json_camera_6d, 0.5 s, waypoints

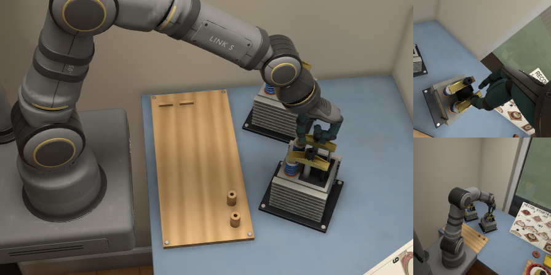R 191 1 1150, -13 64 76, 99 8 10, 14, tips 12 20 104, 13 58 105, 5 36 62. Base. Camera 1071, 0 -64 -77
{"arm": {"position": [0.191, 0.001, 1.150], "rotation": [-0.003, -0.763, 0.646, 0.992, 0.080, 0.099], "gripper": 0.014, "thumb": [0.012, 0.020, 0.104], "index": [0.013, 0.058, 0.105], "middle": [0.005, 0.036, 0.062]}, "base": [0.000, 0.000, 0.000]}

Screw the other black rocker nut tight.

{"arm": {"position": [0.201, -0.015, 1.163], "rotation": [-0.893, -0.347, 0.286, 0.445, -0.598, 0.666], "gripper": 0.014, "thumb": [0.013, 0.020, 0.104], "index": [0.013, 0.058, 0.105], "middle": [0.005, 0.037, 0.062]}, "base": [0.000, 0.000, 0.000]}
